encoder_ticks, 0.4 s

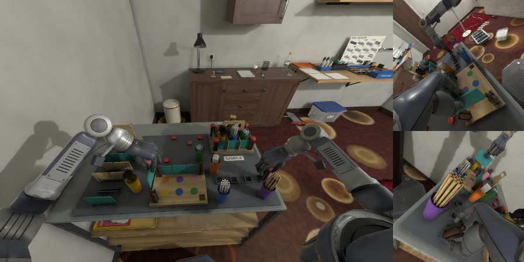R joints 79 67 -82 74 102 -91 -91, 412 -390 79, 0 0 -100, 11 99 0, 40, tips 15 19 124, 24 74 126, 7 74 125, -10 40 66, -22 39 59. L joints 42 64 -65 91 93 -91 -52, 449 110 175, 0 0 -100, 11 99 0, 0, tips 15 -39 125, 24 -53 126, 7 -54 125, -10 -43 56, -22 -42 50. Torso joints 598. Base. Camera 116 -15 646, 73 -12 -67, -16 -99 0
2948,2806,1114,2884,3212,1012,1016,40,15,19,124,24,74,126,7,74,125,-10,40,66,-22,39,59,2524,2772,1313,3079,3102,1009,1452,0,15,-39,125,24,-53,126,7,-54,125,-10,-43,56,-22,-42,50,598,0,0,2048

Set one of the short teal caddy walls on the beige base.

2947,2806,1114,2887,3212,1013,1020,40,15,19,124,24,74,126,7,74,125,-10,40,65,-21,40,58,2525,2772,1313,3077,3102,1008,1449,0,18,-54,120,22,-45,123,6,-47,122,-10,-44,56,-22,-42,50,598,0,0,2048
